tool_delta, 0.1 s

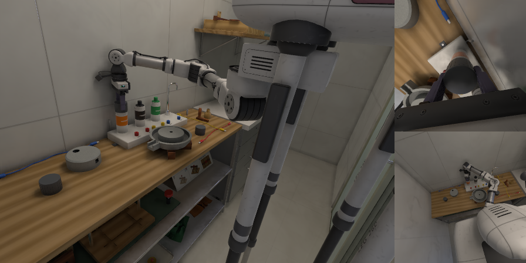R -338 346 956, 0 100 0, -55 0 83, 58. Base. Camera 1325, 4 43 90, 100 -10 0

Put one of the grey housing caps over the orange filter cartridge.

R501500501500500560490 B500500500
